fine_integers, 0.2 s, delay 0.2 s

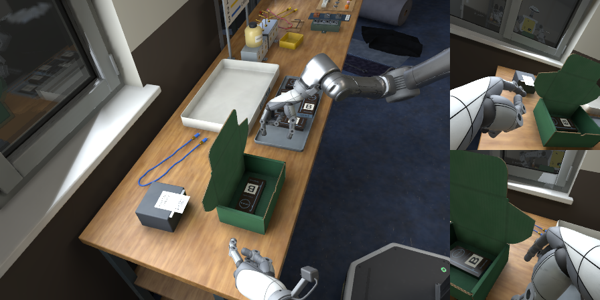R 587 -115 925, -2 41 -91, 100 5 0, 41, tips 12 11 134, 16 90 136, 7 47 80, -11 43 72. L 498 300 954, 11 -81 -57, -99 -14 0, 0, tips 27 -86 102, 31 -119 131, 5 -43 71, -11 -41 64. Base. Camera 363 619 1644, 35 -61 -71, -92 -38 -12
58677,-11533,92520,-19375,-20307,-4224,4116,1216,1131,13385,1644,9030,13570,662,4704,8028,-1113,4316,7153,49805,29956,95438,17709,-15420,9229,0,2727,-8550,10160,3136,-11857,13069,539,-4322,7061,-1052,-4062,6357,0,0,0

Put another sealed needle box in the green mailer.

60340,-22508,91420,-18996,-20547,-4123,4102,1235,1162,13411,1665,8998,13568,664,4712,8029,-1115,4315,7162,49819,29954,95425,17715,-15415,9219,0,2735,-8514,10189,3142,-11860,13066,556,-4308,6927,-1049,-4065,6348,-4,-1,-3
